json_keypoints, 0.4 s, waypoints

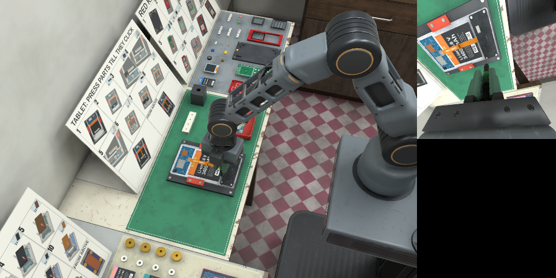R 471 86 115, 0 0 -100, -99 13 0, 13. Base. Camera 294 742 1121, 19 -57 -80, -96 -29 -1
{"arm": {"points": [471.2, 86.1, 235.1, 487.3, 83.8, 115.1, 454.5, 88.3, 115.2]}, "base": [0.0, 0.0, 0.000]}

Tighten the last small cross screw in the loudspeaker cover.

{"arm": {"points": [472.9, 87.0, 235.1, 482.0, 96.5, 115.1, 463.6, 76.8, 115.2]}, "base": [0.1, 0.0, 0.000]}
